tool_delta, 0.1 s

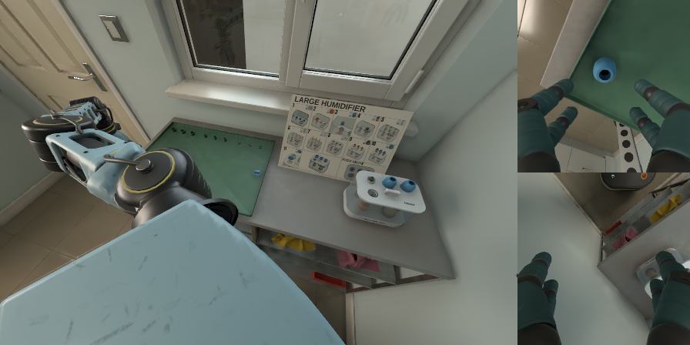R 424 272 -12, 0 100 0, -59 0 81, 112, tips 19 -66 131, 19 66 131, -19 66 131, -19 -66 131. L -529 529 475, 3 100 -9, 96 0 29, 66, tips 19 41 131, 19 -41 131, -19 -40 131, -19 40 131. Base. Head 54 52. Camera 606, 0 79 61, 100 0 0

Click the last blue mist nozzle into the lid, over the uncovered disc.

R500500500500500500500i500500500m500500500 L501500504501501500499i500500500m500500500r500500500 B500500500
